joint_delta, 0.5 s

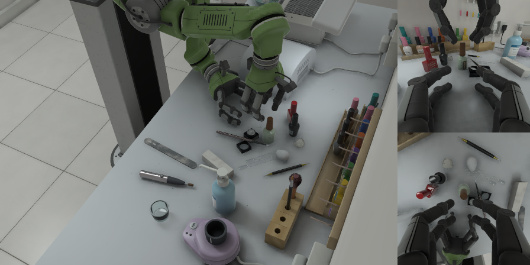R joints 0 -15 56 61 46 -128 156, 478 -201 851, -1 0 -100, -34 -94 0, 33, tips 18 -25 147, 18 25 147, -18 24 147, -18 -24 147. L joints -63 -4 2 63 54 41 26, 418 -167 780, 85 -50 -18, -51 -86 0, 46, tips 18 31 147, 18 -31 146, -18 -31 146, -18 31 147. Torso joints 755. Camera 745 -928 1619, -37 56 -74, 88 47 -8

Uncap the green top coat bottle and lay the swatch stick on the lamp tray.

R506534438480453578447501t500501500i500500500m500500500r500500500 L500500500500501501499499t500500500i500501500m500500500r500500500
